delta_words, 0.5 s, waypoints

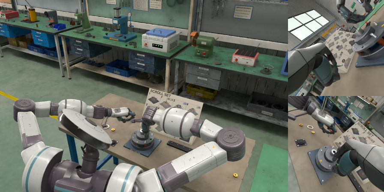R 13 963 1198, 0 100 0, -2 0 100, 17, tips 22 39 153, 33 76 155, 9 77 155. L -98 1006 1422, 47 77 43, -84 54 -5, 0, tips 24 -42 132, 28 -70 135, 9 -55 81. Base. Camera 1104, 0 50 87, 100 0 0

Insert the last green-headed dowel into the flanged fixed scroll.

R right 0t500499501 L left 2 up 11 near 5 tipaway 11 cw 7 tipleft 2t501497499i500503499m500500500 B500500500
